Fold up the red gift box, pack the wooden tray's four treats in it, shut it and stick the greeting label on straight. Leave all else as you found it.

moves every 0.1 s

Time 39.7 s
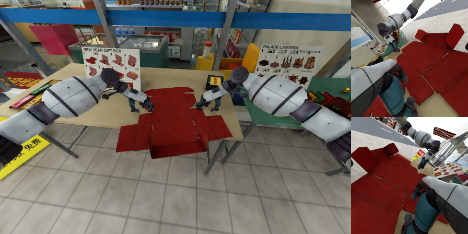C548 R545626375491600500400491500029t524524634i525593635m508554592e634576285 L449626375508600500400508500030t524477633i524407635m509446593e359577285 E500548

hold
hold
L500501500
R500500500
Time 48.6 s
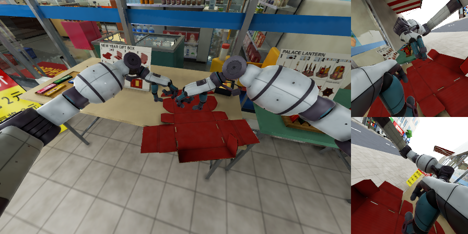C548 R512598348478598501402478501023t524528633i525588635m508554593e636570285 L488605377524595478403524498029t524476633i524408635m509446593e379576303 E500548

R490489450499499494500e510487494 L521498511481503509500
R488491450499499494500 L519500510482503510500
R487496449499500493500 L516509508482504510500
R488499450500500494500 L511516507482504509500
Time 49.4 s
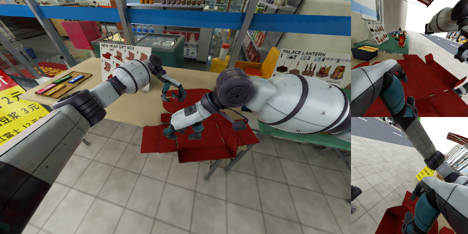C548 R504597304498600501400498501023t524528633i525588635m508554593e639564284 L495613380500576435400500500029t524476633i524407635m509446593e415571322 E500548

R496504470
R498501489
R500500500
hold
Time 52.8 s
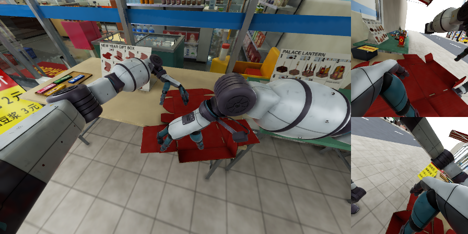C548 R503598299500600500400500500119t521486652i530629654m506631655e639565285 L495612380500576436400500501119t521514652i530372654m506370654e414566323 E500548

Le496479504
Le497479503
Le498478504
Le499479504
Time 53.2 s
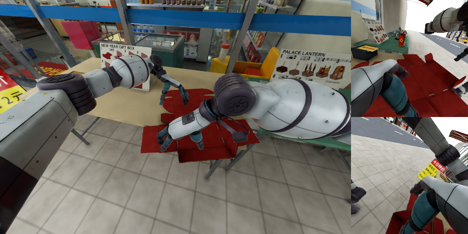C548 R503598299500600500400500500119t521486652i530629654m506631655e639565285 L495612380500576435400500501119t521514652i530372654m506370654e413557325 E500548

Le500480503
Le501479502
L500499500e502480503
Le501488501
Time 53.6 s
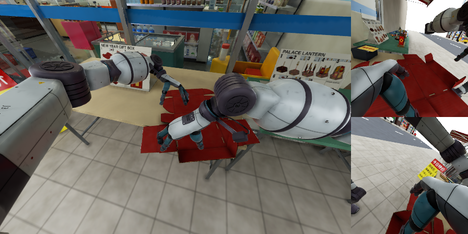C548 R503598299500600500400500500119t521486652i530629654m506631655e639565285 L495612380500576436400500501119t521514652i530372654m506370654e413549326 E500548

hold
hold
R500500500 L499501500
hold
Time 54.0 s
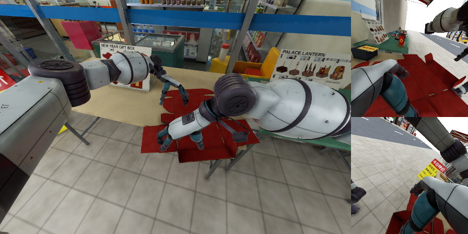C548 R503598299500600500400500500119t521486652i530629654m506631655e639565285 L495612380500576436400500501119t521514652i530372654m506370654e413548326 E500548

hold
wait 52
Li498498499m500513500
Li495498499m500541491
Li493498499m501565465
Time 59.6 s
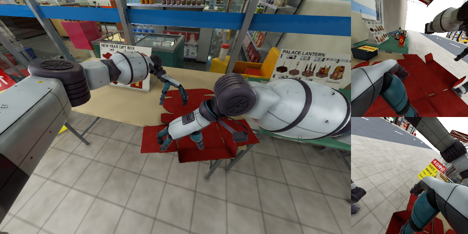C548 R503598299500600500400500500119t521486652i530629654m506631655e639565285 L495612380500576436400500501118t521514652i529372654m506379654e413548326 E500548

Li494498499m503556446
Li497499499m499530458
Li498497498m500511474
Li498498499m501503489
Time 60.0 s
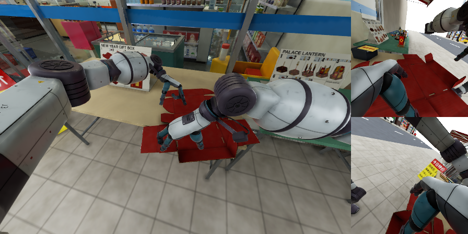C548 R503598299500600500400500500119t521486652i530629654m506631655e639565285 L495612380500576436400500501085t521514652i523373654m508444601e413548326 E500548

hold
hold
hold
Ri499501500m500491500
Ri496500500m500463493
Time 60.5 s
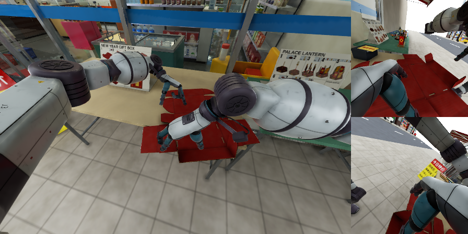C548 R503598299500600500400500500119t521486652i530629654m506630655e639565285 L495612380500576436400500501084t521514652i521373653m508446593e413548326 E500548

Ri493500499m501436469
Rm502440450
Ri496501499m502466450
hold
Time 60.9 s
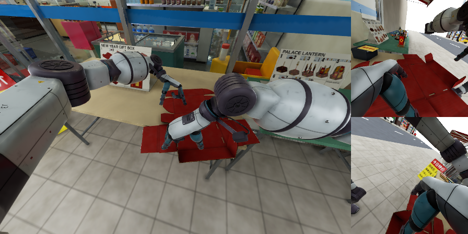C548 R503598299500600500400500500084t521486652i523625654m508557606e639565285 L495612380500576436400500501084t521514652i521373653m508446593e413548326 E500548

hold
Rm500499496
hold
R506498501t500507502i500497501 L501500499501500500500t500492502i500503501
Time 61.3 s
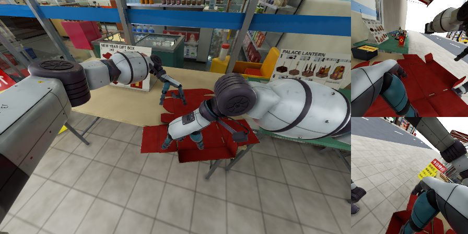C548 R503598299500600500400500500083t521486652i522626654m508554594e639565285 L495612380500576436400500501084t521514652i521373653m508446593e413548326 E500548

R523491504t500510502i500494501 L504501496505499500500t500489501i500506501e487501496
R538487508500499500500t500512501i500491500 L507501493509499501500t500487501i500509501e480502494
R543488515500499501500t500511500i500490500 L509501491510499501500t500489500i500510500
R541493523500499501500t500509499i500491499 L509501492510499500500t500490500i500509500
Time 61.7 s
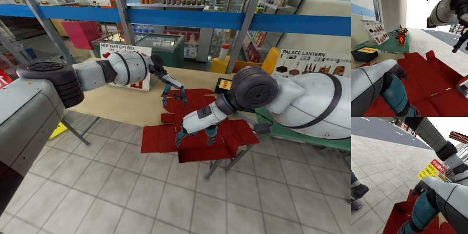C548 R514594302499600500400499499067t521498654i522617655m508554593e649560273 L497613378499582442400499500067t521501653i521382655m508446593e407548324 E500548

R538497531t500509500i500490500 L508502493510499500500t500489500i500510500
R536500534499499500500t500509499i500490496e511492483 L507503493510498500500t501490498i500510499
R535500535t500509496i500490491e510492486 L507503492510498500500t501490491i500510493
R535500534500499500500t501510489i501491486 L507502492510499500500t502489484i501510488
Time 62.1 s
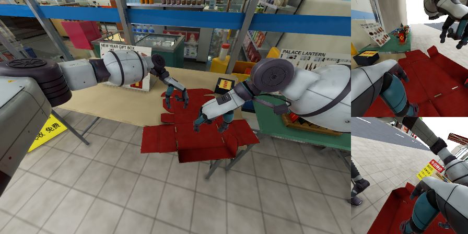C548 R532593316497600500400497498045t522512652i522601650m508554593e655556264 L501615375500590457400498497044t522485650i522397653m508446593e400545322 E500548

R534499534500499500500t502511483i501496491 L508501492510499500500t502491483i502509484
R534500534500499500500t502507486i502496492 L508502492509498500500t501495490i501504492e489491496
R535501534500499500500t501504491i501497494 L508503492509499500500t499498496i501503494e490490496
R534501534 L507504493510499500500t500500498i501501496e490491496
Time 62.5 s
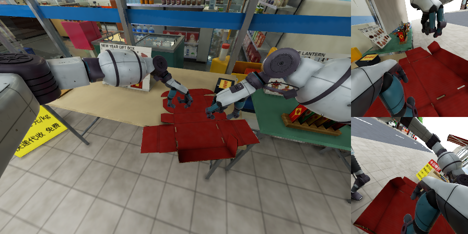C548 R547593331496600499400496496030t524523635i524593637m508554593e656555262 L504616372500595470400498495030t524476635i524406638m508446593e395541320 E500548

R533503535500499500500 L507504492510499500500
R530507536t501500499i500500499 L507504492510499500500t501500499i500500499
R528513536501499500500 L506505493510499500500
R525518537501499500500t500500499e492505513 L506506494510499500500
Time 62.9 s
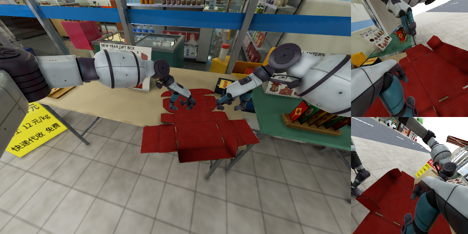C548 R559595345494600499400494495029t525524633i524593635m508554593e655557264 L507618370500599483400499494030t524476633i524407635m508446593e391537319 E500548

R521522537500499500500t499500500e490507515 L505508494510499500500
R519525536e488509517 L505510494509499500500
R517527536501499500500e487511518 L504514495507499500500
R517529535501499500500 L503518496505499500500
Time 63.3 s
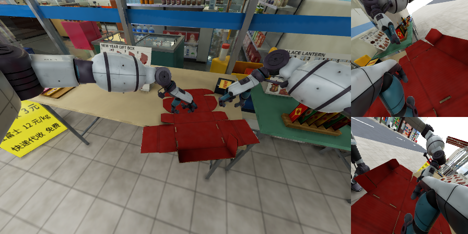C548 R570606362492600499401492493029t524524633i524593635m508554593e650561271 L510623368500600498400499492029t524476633i524407635m508446593e390535318 E500548

R515533530 L501524499e502507501
R511538524501499500500 L500525500e504510502
R506544513 L500522500
R502542505 L500516499
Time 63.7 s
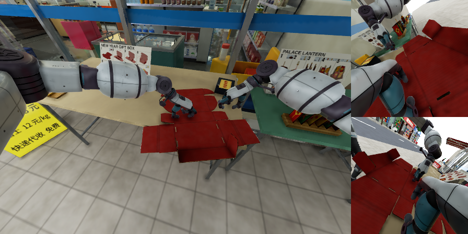C548 R575621372491600499401491492029t524524633i524593635m508554593e644568276 L510632368500600500400500491029t524476633i524407635m508446593e391538318 E500548

R500524500 L500512500
R499507499 L499511499
R500501500500500500500 L498511499
Lt500500501
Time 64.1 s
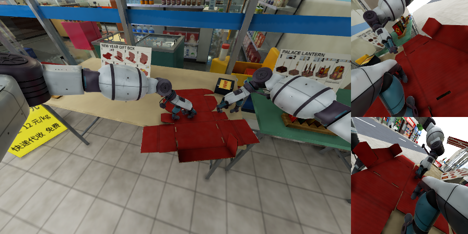C548 R575628373492600500401492492029t524524633i524593635m508554593e643571277 L510634369501600500400501491029t524476632i525408633m508446593e391541319 E500548

Li499499503
Li499498503
R500500501 Lt500501501
Lt500501501i499498503
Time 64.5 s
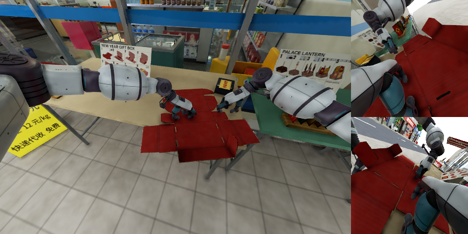C548 R575628373491600500401491492029t524524633i524593635m508554593e643571277 L510634368501600500400501491028t524476633i525408633m508446593e391541319 E500548

R500501502 Li499498504
hold
R500501502 Li499497504
Lt500501501
Li499496504
hold
R500510501 Li499495504
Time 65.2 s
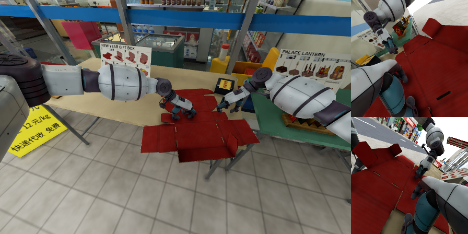C548 R575628373491600500401491492029t524524633i524593635m508554593e643571277 L510634368501600500400501491029t524476633i525409634m508446593e391541319 E500548

R499522501e497505501 Lt500501502
R499524502 Li499495505
R499516502
R500509501 Li499494504
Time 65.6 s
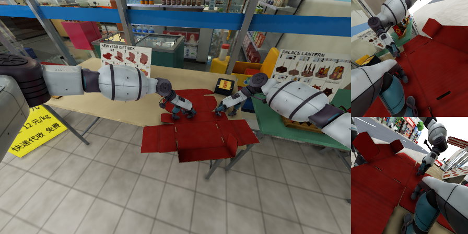C548 R575635374491600500401491492029t524524633i524593635m508554593e642573278 L510634369501600500400501491028t524476634i525409635m508446593e391541319 E500548

hold
Lt500502500
Rt501499501 Li499494504
R500507501i500500501
R500505501 Li499493504
R500503501
R500502501t501499502i500500501
hold
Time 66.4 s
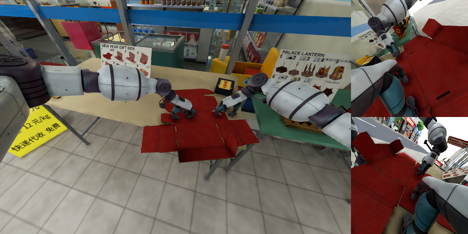C548 R575635373492600500401492492029t524524633i525592635m508554593e642573278 L510634369502600500400502491029t524476634i525408635m508446593e391541319 E500548

L499512499
Li498492503
hold
R497503501 Lt500502500
R492503500t501499500
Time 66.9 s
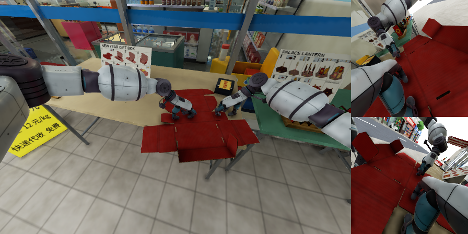C548 R574635373492600500401492492030t524523634i524593635m508554593e642573278 L510634369502600500400502491029t524476633i525408634m508446593e391541319 E500548

R490503500 Li498492504
R490503500
R492503500
Rt500501500i500500499 Lt500501500
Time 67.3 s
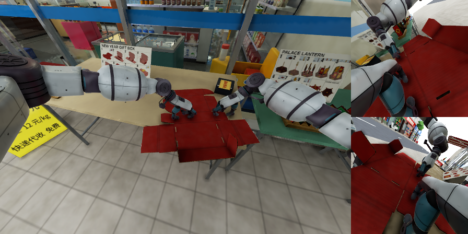C548 R570635373492600500401492492031t525522634i525592635m508554593e641574278 L510634369502600500400502491030t524477633i525408634m508446593e390541319 E500548

Rt499502499
R498503501
Rt499502499 Lt500500501i498491505
hold
R497502501t499503499
R497499501500500502500
R496495501499500505500 Lt501500500
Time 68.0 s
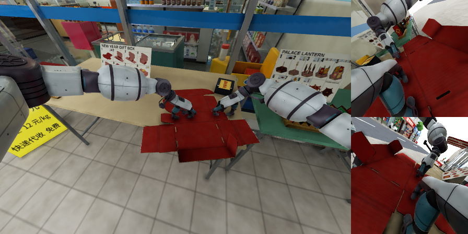C548 R570634373490600500401490492031t525522634i525592635m508554593e641574278 L510634368502600500400502491030t524477633i524408635m508446593e390541319 E500548

R497492501499499509500
R497489501499499513500t499504498e501503497
R496487501499500514500t499504497 Li498490505
R494485500498500514500t499505497
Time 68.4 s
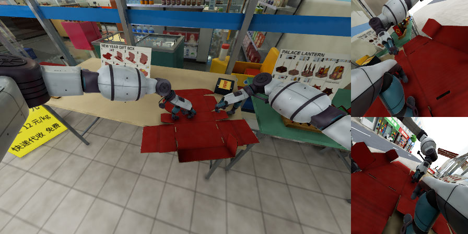C548 R570628373473596499404473492030t524523634i525592635m508554593e642575276 L510634369502600500400502491029t524477633i525408635m508446593e390541319 E500548

R490484500498499512500
R486482500499499509500
R480483500t499504498 Lt500499500
R476485499 Li498489505
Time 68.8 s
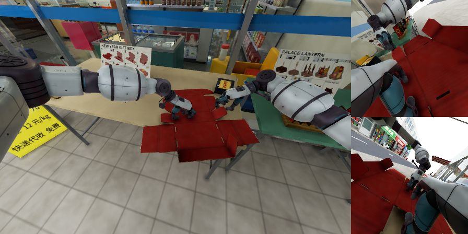C548 R565619373464593498407464492026t524527630i525592635m508554593e642576276 L510634369502600500400502491029t525476633i524408635m508446593e390542319 E500548

R472488499t499501501e497498506
R470491499e496499506
R468498499t500498503i500499500e494503507
R467506499t500500503i500496500m500500498e492506507
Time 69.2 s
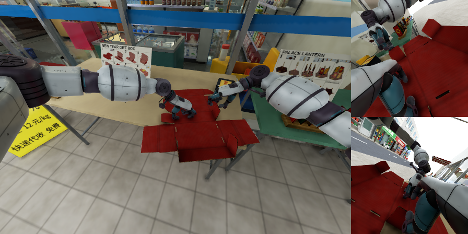C548 R553614372464593498407464492022t524530629i525592635m508554593e641574279 L510634369502600500400502491029t525476633i524407635m508446593e390542319 E500548

R470515499t501504502i501491498m500499496e491509506
R473519500t501509499i502488496e491511505
R479520500t501506499i501494498m500500496e492511504
R484521500t500503500i500498501m500500496e493511502
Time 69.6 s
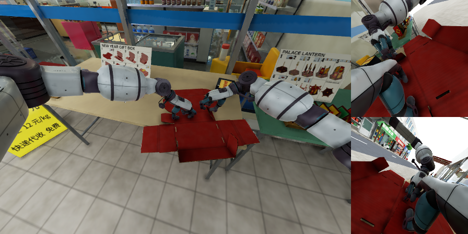C548 R542621370464593497407464492011t525536631i526581632m508554588e637578281 L510634368502600500400502491029t525476633i524407635m508446593e390542319 E500548

R488521500500500501500t499499502i499502503m500500496e494510501 Lt499501500
R491522500t500500501i500500501m500501497e495509500
R495519501t500502500i500497500m500501499
R498514501t500504499i500496499
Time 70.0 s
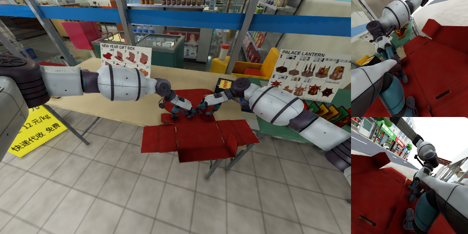C548 R539629370463593497407463492009t525537631i526580633m508555585e635582281 L510634368502600500400502491030t524477633i524407635m508446593e390542319 E500548

R500513501t500504500i500496500
R499515501t500504500i500496500 Li498490504
R499513501t500504500i500496500
Rt499496502i499503502m500500507
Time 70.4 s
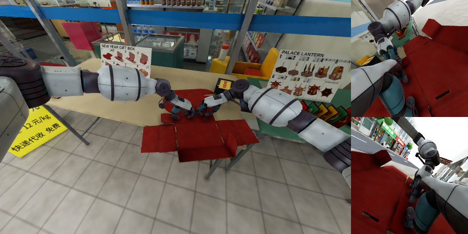C548 R539631371465593498407464492003t524541631i527575633m508555585e634583282 L510634369502600501400502491030t524477633i524407635m508446593e390542319 E500548

Rt500494503i499504502
R497511501t500493503m500500503
Rm500500502
Rt500493503i500503501m500500502 L501503500i498491504
